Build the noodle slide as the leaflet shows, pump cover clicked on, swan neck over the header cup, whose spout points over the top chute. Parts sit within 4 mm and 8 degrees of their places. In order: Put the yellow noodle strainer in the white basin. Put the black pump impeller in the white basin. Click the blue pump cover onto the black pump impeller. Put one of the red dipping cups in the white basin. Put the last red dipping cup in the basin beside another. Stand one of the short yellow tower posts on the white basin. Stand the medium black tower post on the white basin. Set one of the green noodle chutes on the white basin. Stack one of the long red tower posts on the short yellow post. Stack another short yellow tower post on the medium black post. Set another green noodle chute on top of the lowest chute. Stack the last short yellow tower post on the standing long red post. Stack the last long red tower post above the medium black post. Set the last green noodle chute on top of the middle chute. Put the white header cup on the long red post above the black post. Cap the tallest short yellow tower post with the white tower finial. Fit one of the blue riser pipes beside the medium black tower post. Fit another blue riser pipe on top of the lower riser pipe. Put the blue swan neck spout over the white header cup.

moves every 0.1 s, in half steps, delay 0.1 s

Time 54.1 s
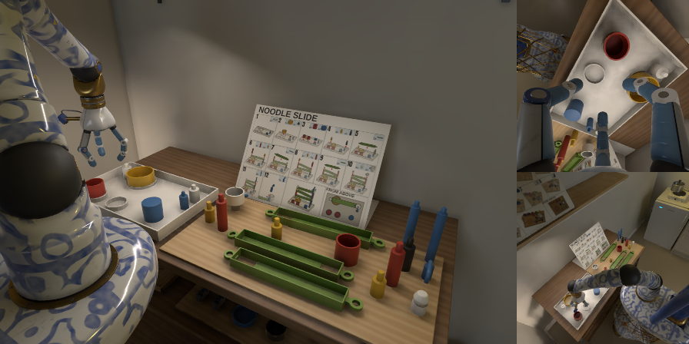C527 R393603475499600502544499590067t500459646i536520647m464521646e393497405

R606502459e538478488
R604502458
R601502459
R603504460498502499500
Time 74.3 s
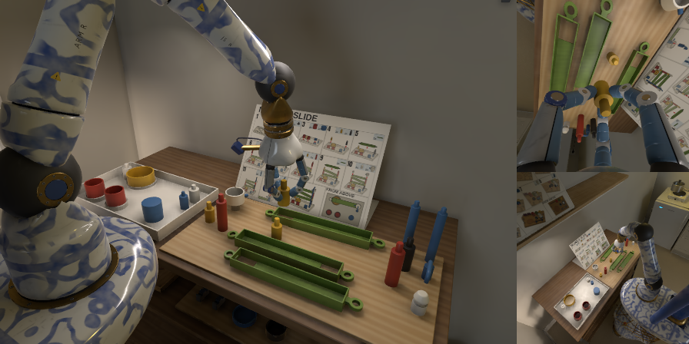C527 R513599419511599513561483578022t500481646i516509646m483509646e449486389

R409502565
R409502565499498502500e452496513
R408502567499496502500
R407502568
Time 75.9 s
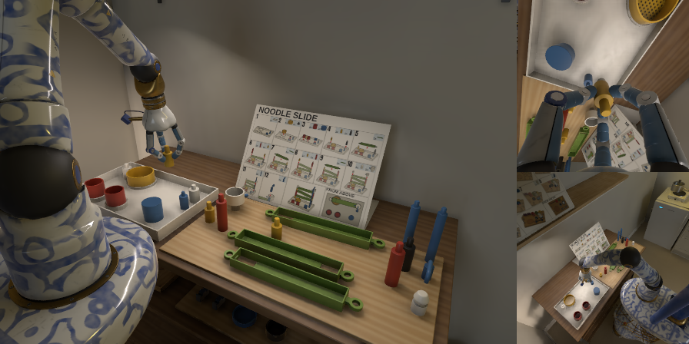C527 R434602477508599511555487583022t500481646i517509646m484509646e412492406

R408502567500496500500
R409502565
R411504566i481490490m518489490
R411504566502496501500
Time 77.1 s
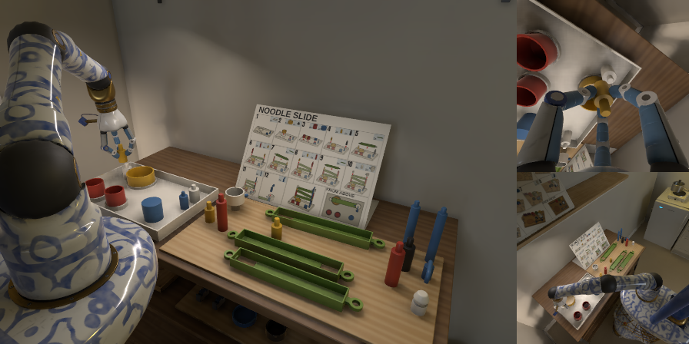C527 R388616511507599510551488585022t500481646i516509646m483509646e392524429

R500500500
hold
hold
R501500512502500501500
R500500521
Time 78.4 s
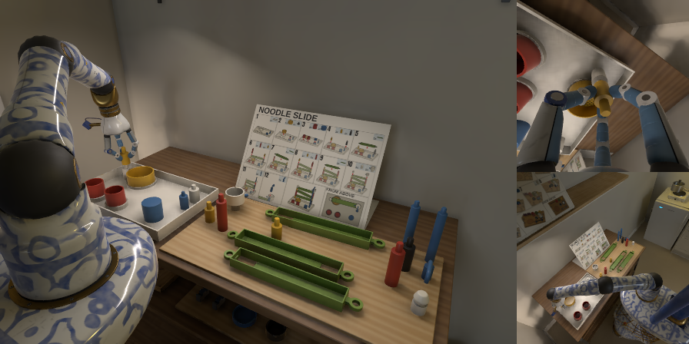C527 R388620516507599512551486585022t500481646i516509646m483509646e393531432

hold
R500504500
hold
hold
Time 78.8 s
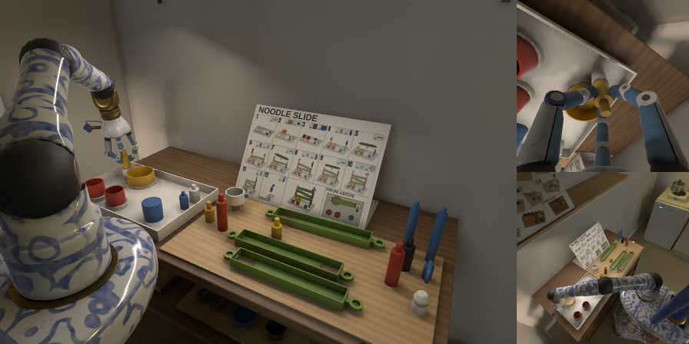C527 R388622516507599512551486585022t500481646i516509646m483509646e393532432

R500504500
R500510500t500511495i486492493m514492493
Rt500504498i495497498m505497498
Rt500499500i501500500m499500500
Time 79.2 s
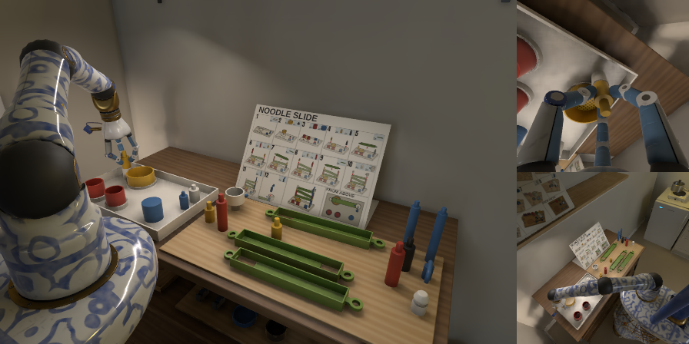C527 R388623516507599512551486585022t500481646i516509646m483509646e393533433

Rt500499500i501501500m499501500
Rt500498500i501501500m499501500
Rt500498500i502501500m498501500
Rt500495500i505503500m495503500
Rt500495500i505503500
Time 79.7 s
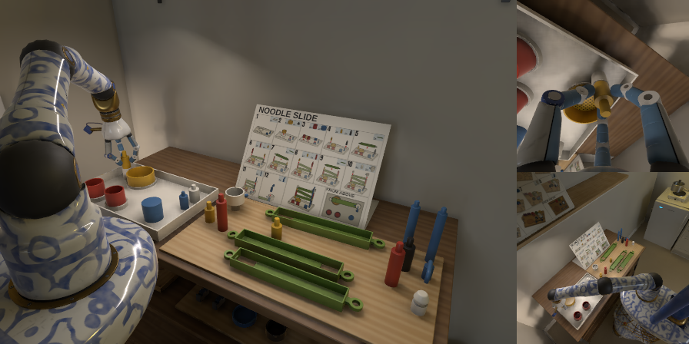C527 R388623516507599512551486585030t500477646i520512646m479511646e393533433

hold
R500494500
R501478498m499501500
R501460498
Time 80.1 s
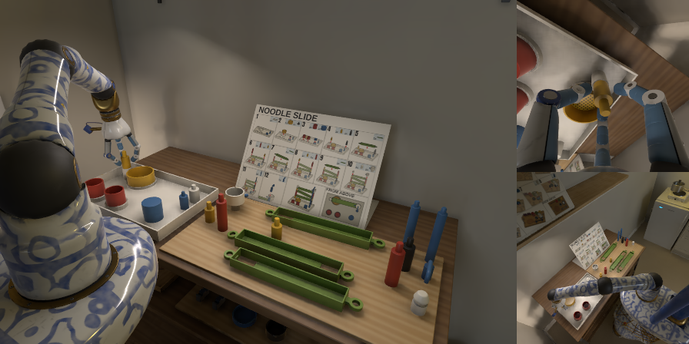C527 R388621516507599512551486585038t500473646i523514646m476513646e393532432

R504446497
R512440495500502500500
R542450477500510500500e506448476
R573464457499518502500e512434468
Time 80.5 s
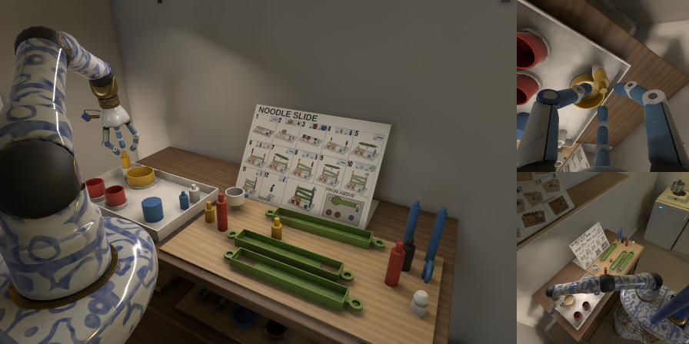C527 R392610514507599512553486584039t500473646i524514646m476514646e394523429

R589476448499520502500
R594484446499522502500
R597490445499522502500
R597494445499522502500
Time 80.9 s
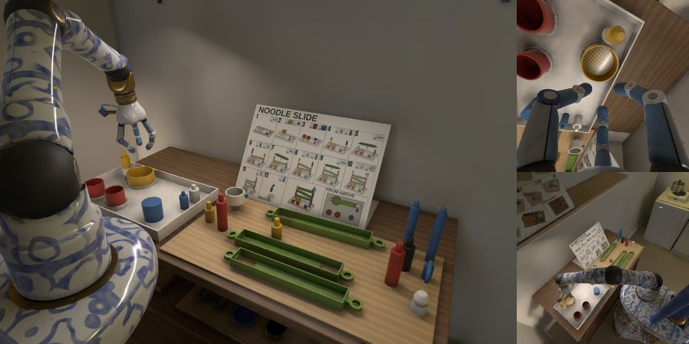C527 R409606504507599512564487575039t500473646i524514646m476514646e398512423

R598494443499522502500
R597492445500522500500
R597492445500522500500
R594494446499522502500
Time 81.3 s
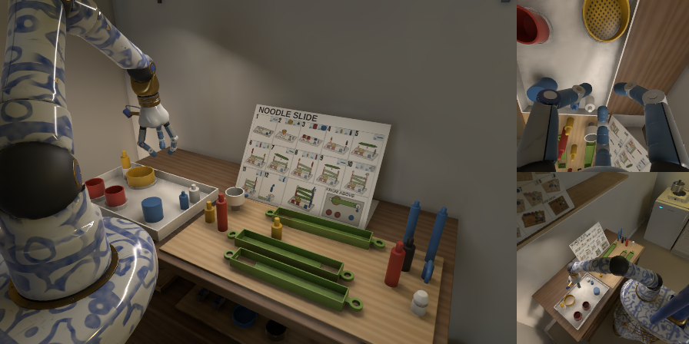C527 R430605492507599512576487564039t500473646i524514646m476514646e406503417

R594494446499522502500
R597492445500522500500
R597492445500522500500
R595492444499520502500
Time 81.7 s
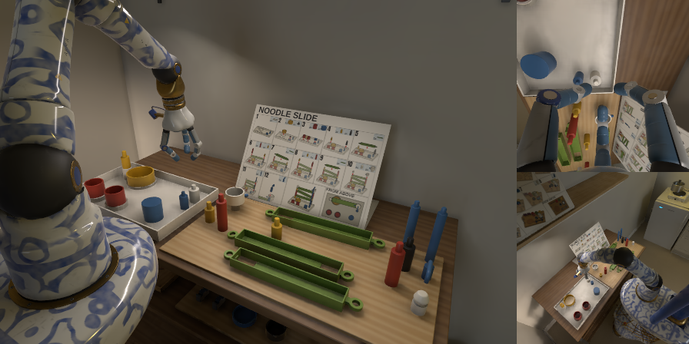C527 R450604480508599511585488550039t500473646i524514646m476514646e415497413

R596492447501520503500e533488488
R596494447502522501500e532492490
R594494446500522500500
R594492446500522500500
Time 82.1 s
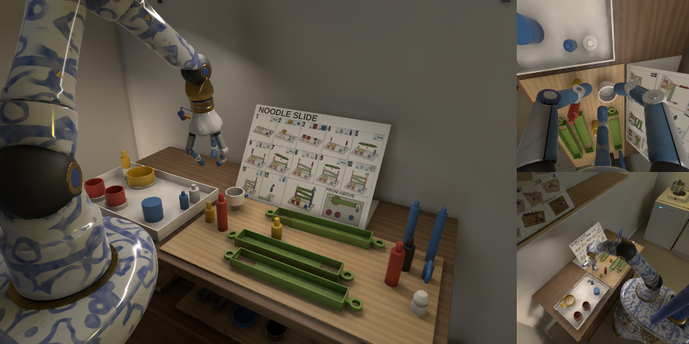C527 R474602467508599511593489534039t500473646i524514646m476514646e425493409

R596494447502522501500
R597494445502522501500
R597492445502522501500
R594492446502522501500
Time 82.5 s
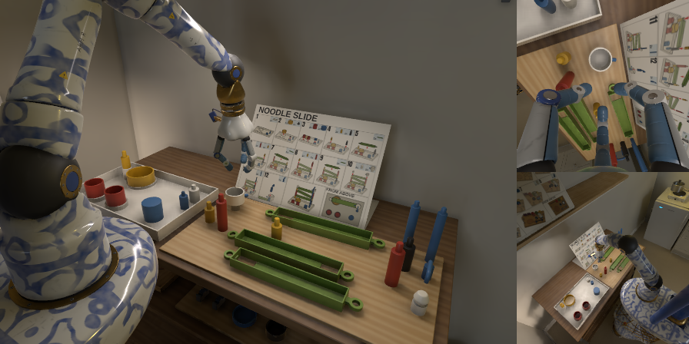C527 R495601455509599511598490518039t500473646i524514646m476514646e435493407

R594494446500522500500
R596494447501520498500
R595494444503522499500
R595492444502522501500
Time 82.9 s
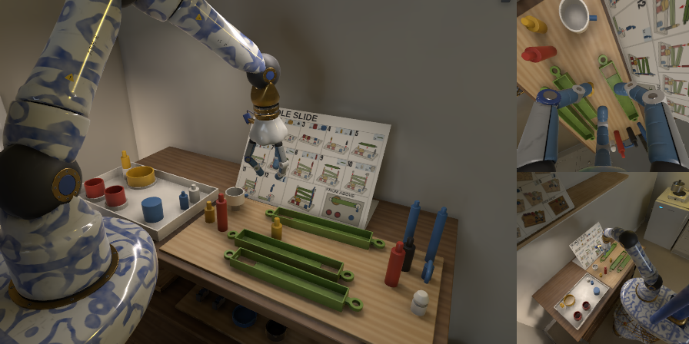C527 R512599444510599510599490505039t500473646i524514646m476514646e443495407

R597492445502522501500e551522502
R596494447503522499500
R594494446503520499500
R594494446503520499500
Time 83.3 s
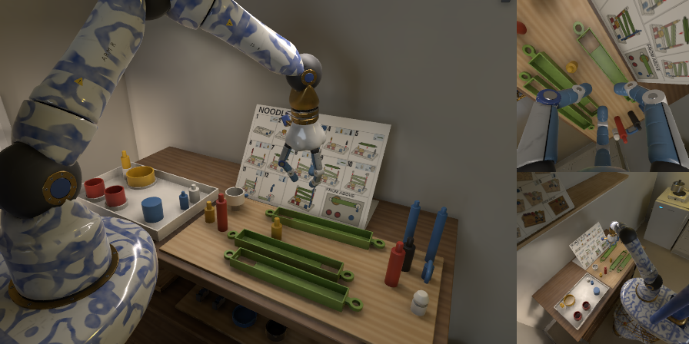C527 R536598431510599510599491486039t500473646i524514646m476514646e458501406

R596494447503522499500
R597494445503522499500
R595492444501522498500
R594494446502522496500
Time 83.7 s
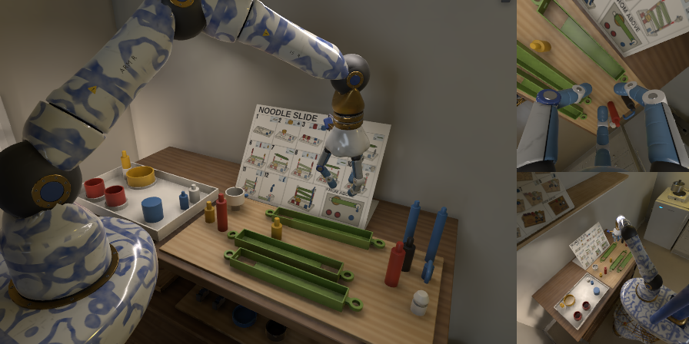C527 R554597420511599510596492472039t500473646i524514646m476514646e469507404

R593498448504520497500
R593502445503520499500
R588518449503520499500
R577536457504518497500
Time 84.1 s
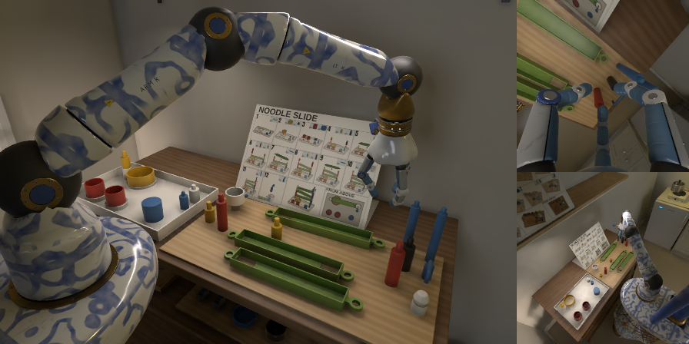C527 R574597408513599509590492457039t500473646i524514646m476514646e484518398

R560558468502514496500
R541570479502510496500
R522566489
R507552495
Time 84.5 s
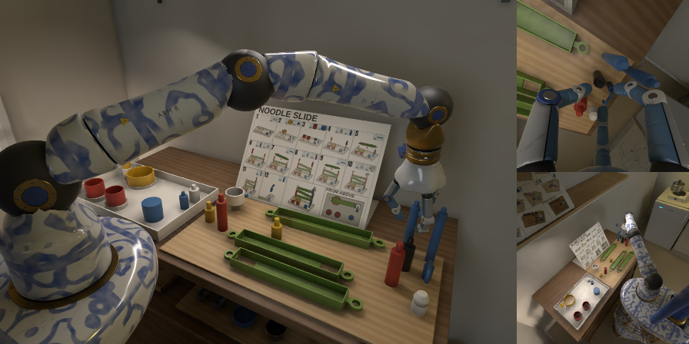C527 R585609402514599509586492449039t500473646i524514646m476514646e495533391

R502528501
hold
hold
hold
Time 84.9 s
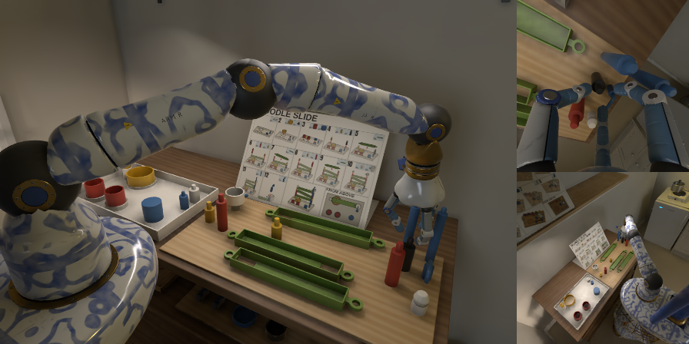C527 R586615402515598509586492449039t500473646i524514646m476514646e497536391

R498516499
R496536498e501516512
R497546501
R499548502
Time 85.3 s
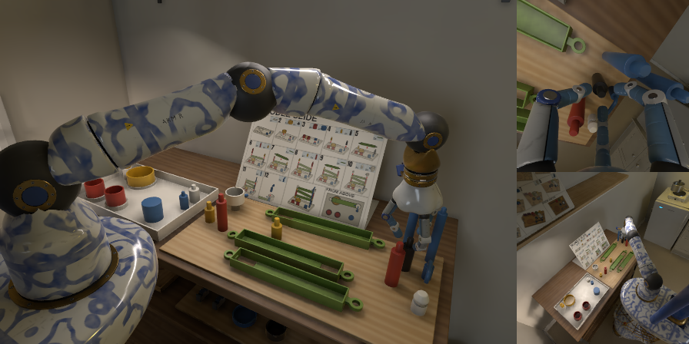C527 R585619402515598509586492449039t500473646i524514646m476514646e497538392

R499540497500502500500
R499528497
R499514502
hold
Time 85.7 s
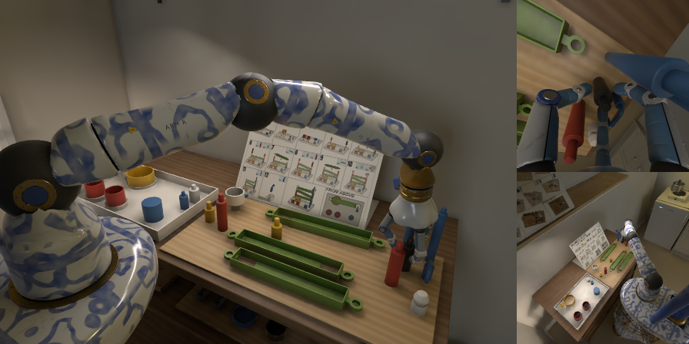C527 R585627402515598509585492449039t500473646i524514646m476514646e498542392

R500500500
Rt500501500i498499500m502499500
Rt500507500i493496500m507496500
Rt500510500i490494500m510495500
Rt500510501i491495500m509495500
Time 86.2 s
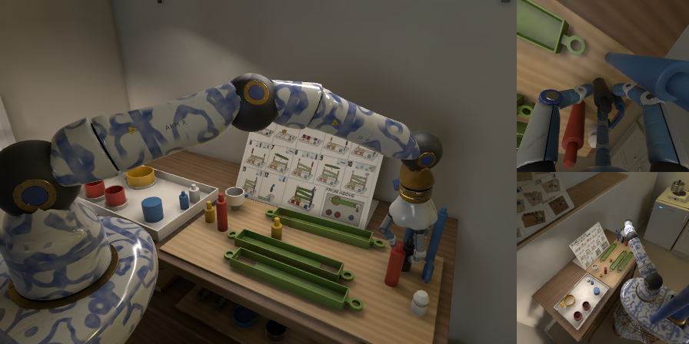C527 R585627402515598509585492449026t500479646i518511647m481511647e498542393

Rt500502499i495497498m505498498
Rt500506496i489494493m510494494
Rt500512492i482490488m517490489
Rt500513493m517490489
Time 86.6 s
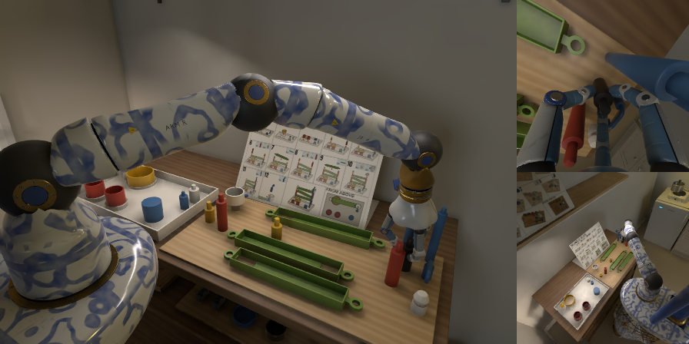C527 R585627402515598509585492449023t500480646i516509646m483509646e498542393

Ri484491491
Rt500513494
hold
hold
R500478500
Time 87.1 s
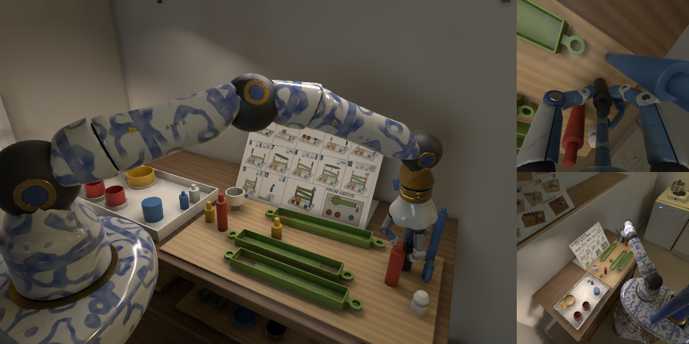C527 R585627402515598509585492449022t500480645i516509645m483509645e498542393

R500456500
R497438501
R492426502499498502500
R476416512499494502500
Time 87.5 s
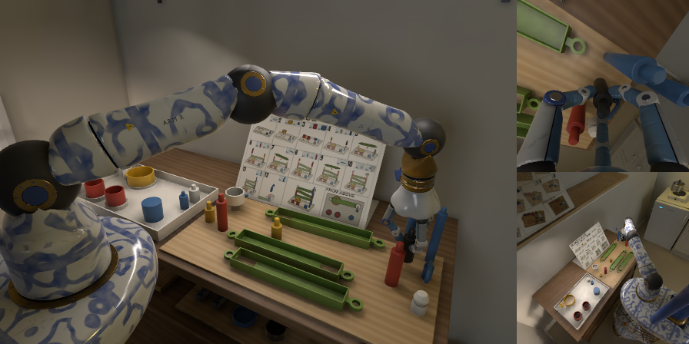C527 R585619402515598509585492449022t500480645i516509645m483509645e496538392

R456416524500490500500
R430436538499484502500
R412460546499480502500
R405482551497478501500
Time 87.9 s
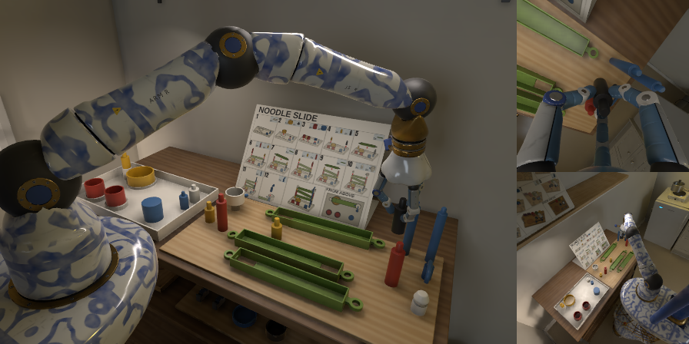C527 R574602408514598510590492457022t500480645i516509645m483509645e484518398

R402496552496478503500e429446535
R399502553498478504500e432454530
R400504551498478504500
R400504551498478504500
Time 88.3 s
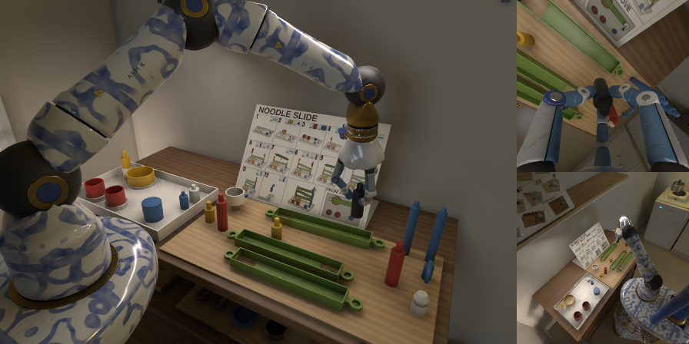C527 R555601418513599511595491470022t500480645i516509645m483509645e472509403

R402504552498478504500
R402504552499478502500
R402504552499478502500
R402504552498478504500t500514493i485490491m518491490
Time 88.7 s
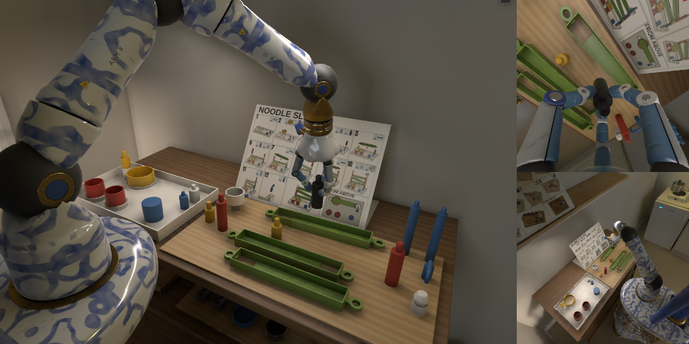C527 R534602429510599513599492486022t500480645i516509645m483509645e459500405

R402504552498478504500
R402504552499478502500
R403504550499478502500
R403504550497478501500
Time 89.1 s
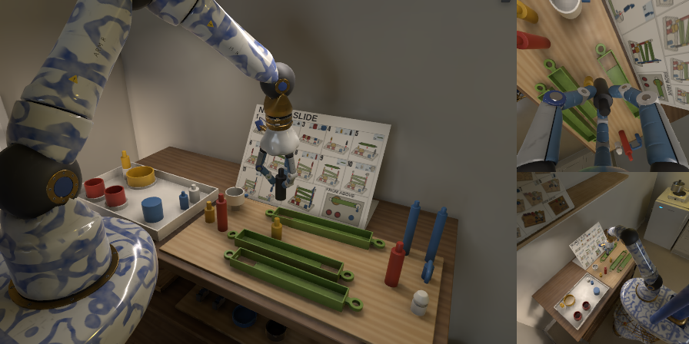C527 R510603442507599513600493504022t500481645i516509645m483509645e445494405

R403504550497478501500e449490507
R402504552499478502500e451494508
R402504552499478502500
R403504550499478502500
